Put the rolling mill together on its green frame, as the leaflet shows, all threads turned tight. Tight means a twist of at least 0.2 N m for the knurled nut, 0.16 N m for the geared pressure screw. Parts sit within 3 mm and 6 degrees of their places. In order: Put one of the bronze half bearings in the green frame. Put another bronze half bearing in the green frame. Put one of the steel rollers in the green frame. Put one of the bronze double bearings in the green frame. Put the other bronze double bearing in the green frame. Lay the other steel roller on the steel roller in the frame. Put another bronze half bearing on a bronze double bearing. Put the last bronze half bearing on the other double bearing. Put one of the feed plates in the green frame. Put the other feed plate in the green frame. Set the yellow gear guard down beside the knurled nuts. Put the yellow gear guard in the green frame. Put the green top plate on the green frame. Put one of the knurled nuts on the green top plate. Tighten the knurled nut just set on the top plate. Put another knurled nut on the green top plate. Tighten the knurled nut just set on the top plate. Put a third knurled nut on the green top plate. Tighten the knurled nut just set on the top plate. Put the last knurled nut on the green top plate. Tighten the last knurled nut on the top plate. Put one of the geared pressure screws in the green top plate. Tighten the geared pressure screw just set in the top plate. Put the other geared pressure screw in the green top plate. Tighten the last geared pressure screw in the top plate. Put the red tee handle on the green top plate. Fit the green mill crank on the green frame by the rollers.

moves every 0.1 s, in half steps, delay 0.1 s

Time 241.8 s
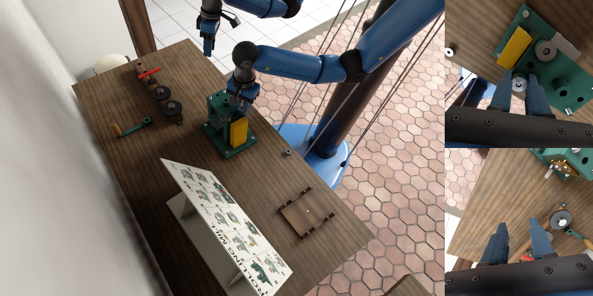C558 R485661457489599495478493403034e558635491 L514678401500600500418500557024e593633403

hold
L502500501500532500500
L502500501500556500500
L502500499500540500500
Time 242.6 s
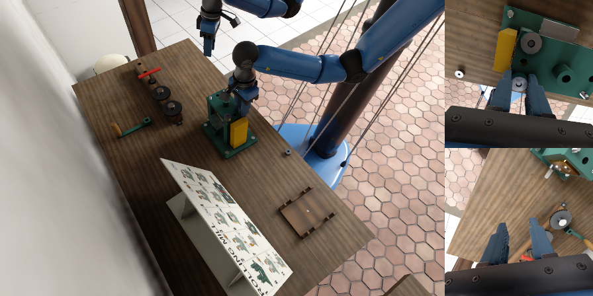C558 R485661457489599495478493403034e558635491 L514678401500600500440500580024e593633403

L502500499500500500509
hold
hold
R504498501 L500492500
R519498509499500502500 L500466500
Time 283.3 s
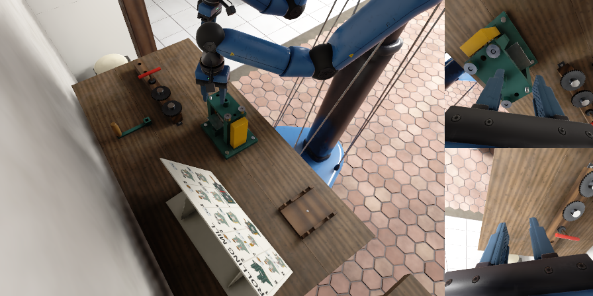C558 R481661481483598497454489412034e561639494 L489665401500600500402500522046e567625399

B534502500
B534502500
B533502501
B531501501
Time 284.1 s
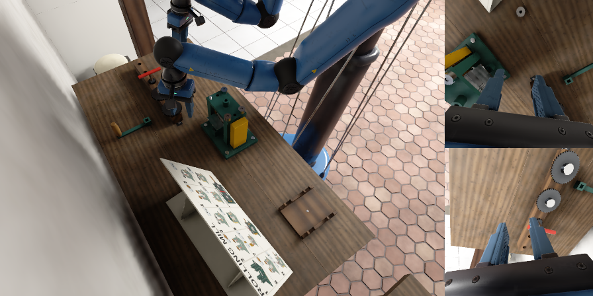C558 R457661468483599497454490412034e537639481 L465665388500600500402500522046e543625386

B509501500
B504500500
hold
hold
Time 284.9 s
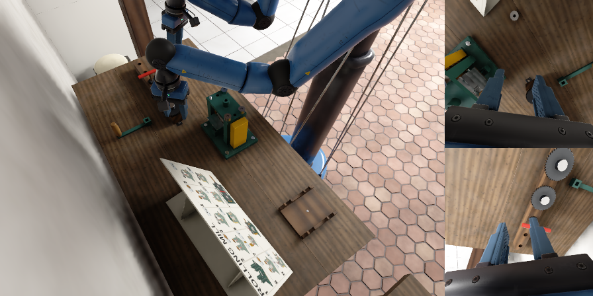C558 R453661466483598497454489412034e533639479 L461665386500600500402500522046e539625384

L503550468500450500500
L506570457500432500500
L506578450500420500500
L507586446500414500500
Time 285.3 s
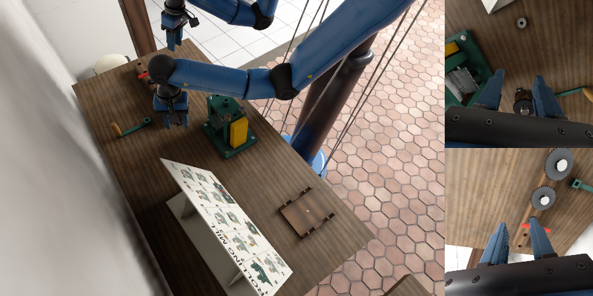C558 R453661466483599497454490412034e533639479 L462674380500600500401501489046e541627382

L505586446498414501500
L504584449498418501500
L505576453499424502500
L505560461499438502500
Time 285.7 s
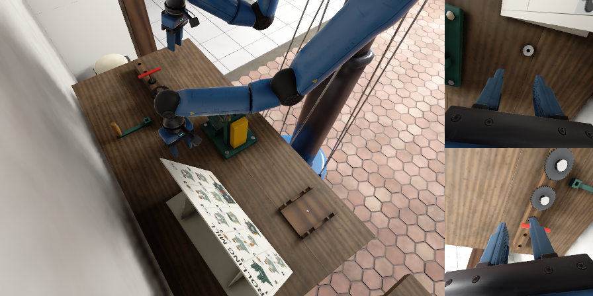C558 R453661466483599497454490412034e533639479 L463694368501600500427501432046e542627378

L504542472500456500500
L500522485500476500500
hold
hold
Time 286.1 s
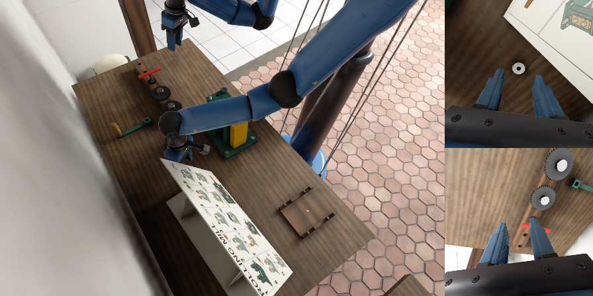C558 R453661466483599497454490412034e533639479 L464704362501600500455501411046e540626375

hold
L502530501
L502560501
L501562502
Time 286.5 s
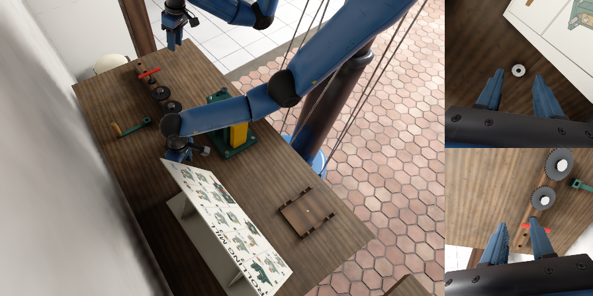C558 R453661466483599497454489412034e533639479 L464708362500600500455500410046e539625375

L499548502501500502460
L501530502501500502460
L500512500500500500460
hold
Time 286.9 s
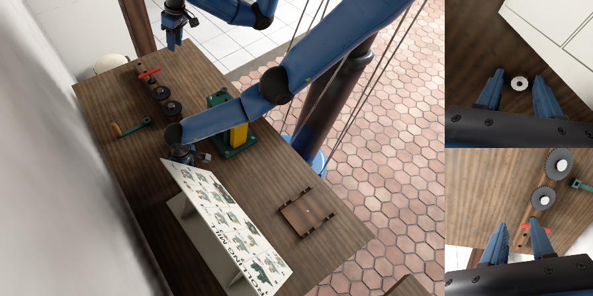C558 R453661466483599497454490412034e533639479 L464718362500600500455500410046e534622374

L500498500498500501460
hold
L502500499500500500500
hold
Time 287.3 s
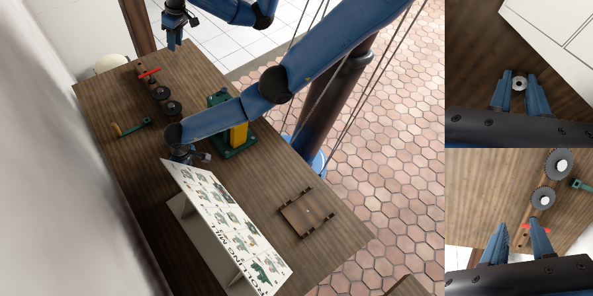C558 R453661466483599497454490412034e533639479 L464718362500600500455500410024e533621374

L500500500
hold
hold
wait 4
R500500529500510500500 L504476515500480500500
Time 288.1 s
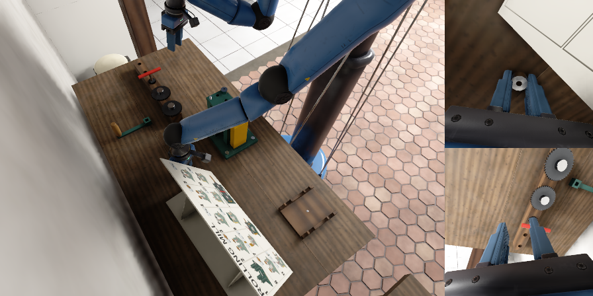C558 R453661466483599497454490412034e533639479 L464718362500600500455500410023e533621374

R499500561500520500500 L513452530500456500500
R499498584500526500500 L524440547500434500500
R499498592500528500500 L530436560500414500500
R499498577500524500500 L531436566502406499500
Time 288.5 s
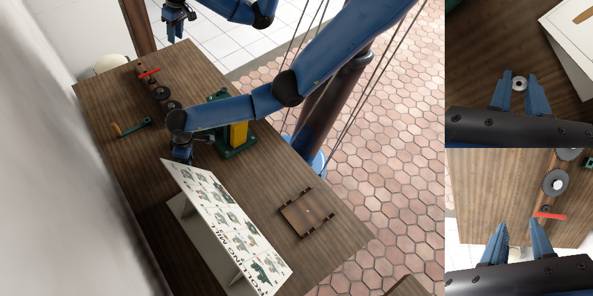C558 R452661479483599499441489420034e534640481 L467707370499600500492500400023e543628378

R499500554502516499500 L530438566502404499500
R498500528502508499500 L529438565501404498500
L529438565501404498500
R500498500 L529438565502404499500
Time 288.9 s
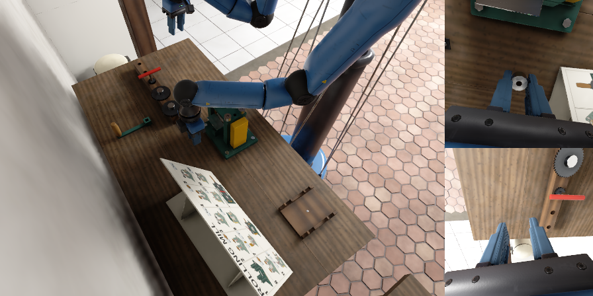C558 R452661489483599501433489427034e533639482 L473693384499600500561500420023e553633383

L531438566502402499500
L531436566501402498500
L531436566499404498500
L530436566499404498500
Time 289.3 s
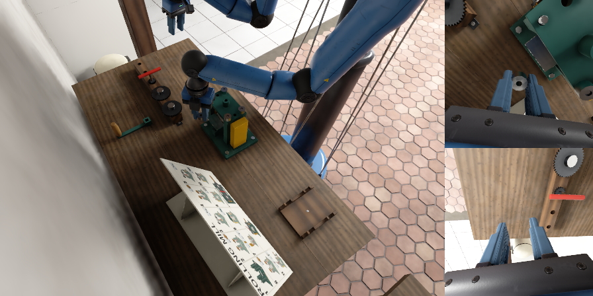C558 R452661489483599502433490426034e533639482 L480680398499600500598500482023e558635387

L529440565502404499500
L526452563506406505500
L523470560506414507500
L518504541502442499500
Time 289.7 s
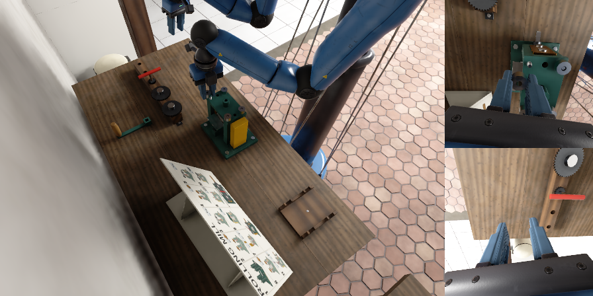C558 R452661489483599502433490426034e533639482 L486668412497600501586502551023e560635391

L511532518498472492500
R500500500 L504528505
L500510500499498498500
hold
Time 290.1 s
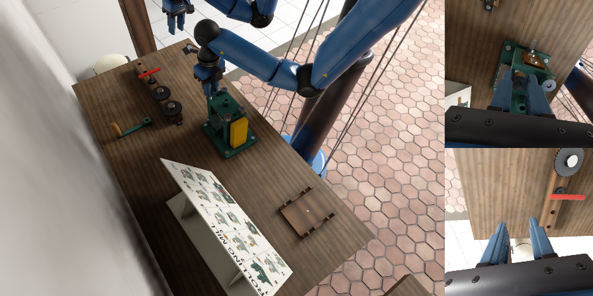C558 R452661489483599502433490426034e533639482 L488672416500600500574500567023e561635392

hold
hold
hold
hold
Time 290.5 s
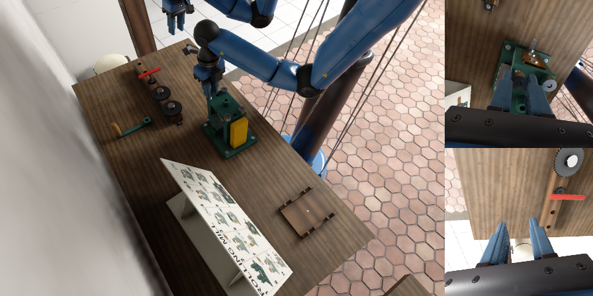C558 R452661489483599502433490426034e533639482 L488672416500600500574500567023e561635392

R502500499 L500498500
hold
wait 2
L500502500
L500506500
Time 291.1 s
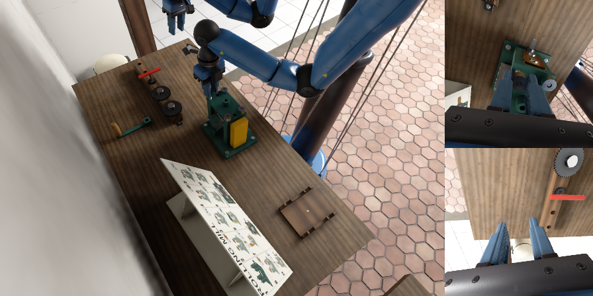C558 R452661489483599502433490426034e533640482 L488672416500600500574500567023e561635392

L499510498
L498510499
L498510499
L499510498
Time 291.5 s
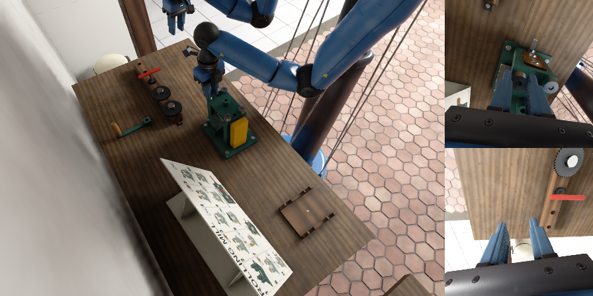C558 R452661489483599502433490426034e533640482 L487674416500600500574500567023e561635392

L500510500
L500508500
L500508500
L500510500
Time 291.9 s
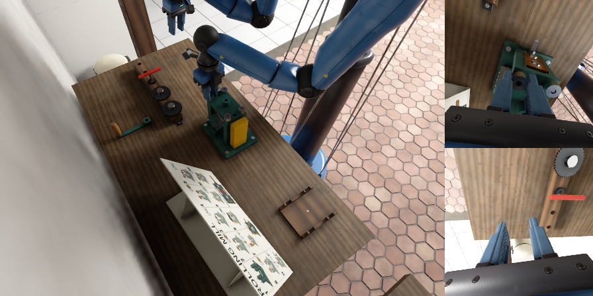C558 R452661489483599502433490426034e533640482 L487676416500600500574500567024e561636392

hold
L500500500
hold
hold
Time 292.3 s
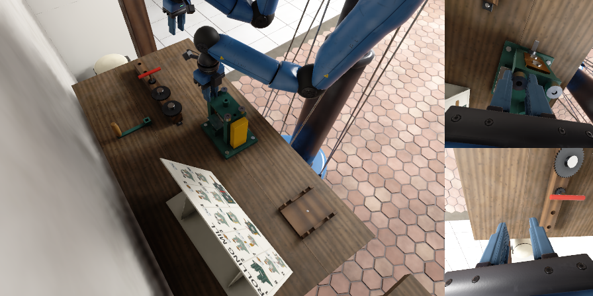C558 R453661489483599502433490426034e533640482 L487677416500600500574500567023e561636392

hold
hold
hold
L501500502500548500500
L501500502500598500500
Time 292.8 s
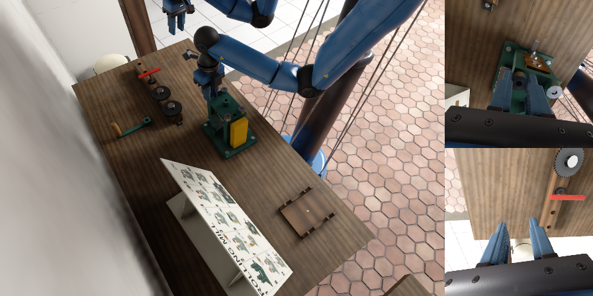C558 R453661489483599502433490426034e533640482 L487677416500600500574500567023e562636392

L502500501500614500500
L502500501500614500500
L502500501500614500500
L502500501500614500500
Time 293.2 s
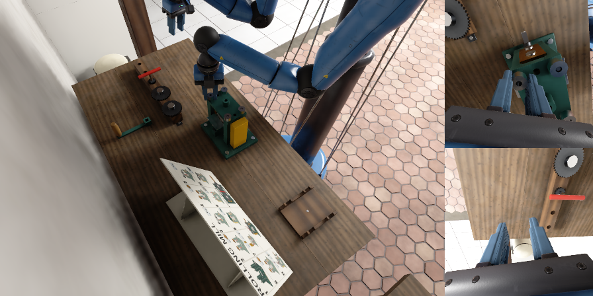C558 R452661489483599502433490426034e533640482 L487677416500600500600500494023e562636392

L504500501500614500500
L504500501500614500500
L504500501500616500500
L506500500500616500500
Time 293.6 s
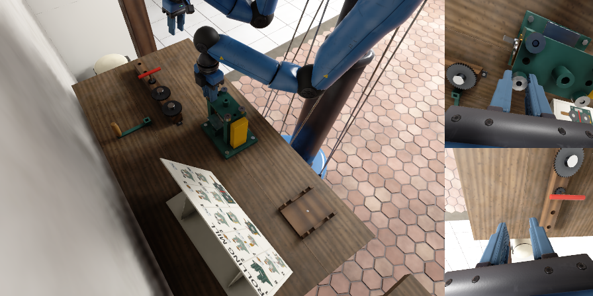C558 R452661489483599502433490426034e533640482 L487677416499600500560500420023e562636392

L506500500499614498500
L506500498499614498500
L506500498499614498500
L506500498498614501500
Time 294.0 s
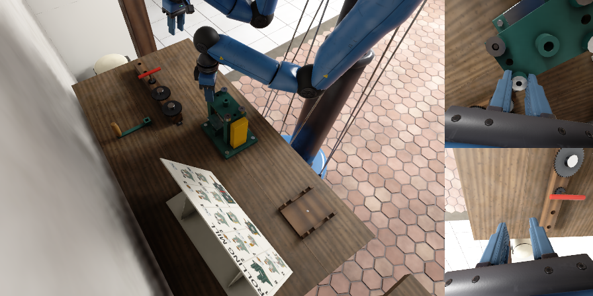C558 R452661489483599502433490426034e533640482 L487677416499600500476500403023e562636392

L505500496498614501500
L505500496498614499500
L505500496498614499500
L503500497498614501500
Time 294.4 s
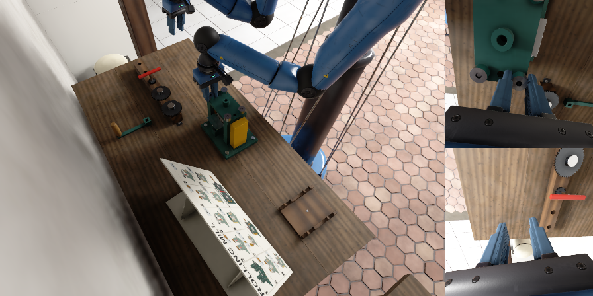C558 R452661490483599501433490426034e533640482 L487677416500600501411500455023e562636392

L503500495498616501500
L503500495498614501500
L501500496498614501500
L501500496500614500500
